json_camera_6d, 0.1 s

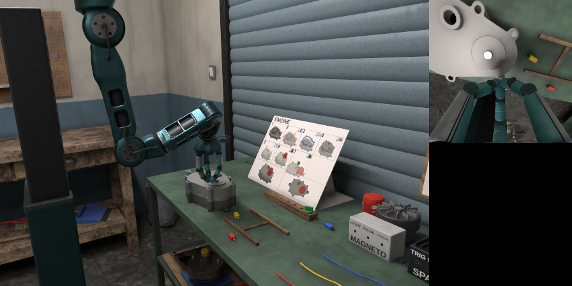R -17 121 1189, 5 97 23, 21 22 -95, 0, tips 0 -8 153, 7 4 153, -6 4 152. Base. Camera 520, -5 -97 -24
{"arm": {"position": [-0.017, 0.121, 1.189], "rotation": [0.976, -0.099, 0.192, 0.209, 0.218, -0.953], "gripper": 0.000, "thumb": [0.000, -0.008, 0.153], "index": [0.007, 0.004, 0.153], "middle": [-0.006, 0.004, 0.152]}, "base": [0.000, 0.000, 0.000]}

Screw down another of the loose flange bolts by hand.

{"arm": {"position": [-0.018, 0.129, 1.191], "rotation": [0.941, -0.119, 0.316, 0.335, 0.206, -0.919], "gripper": 0.000, "thumb": [0.000, -0.004, 0.150], "index": [0.001, 0.001, 0.150], "middle": [-0.002, 0.001, 0.150]}, "base": [0.000, 0.000, 0.000]}
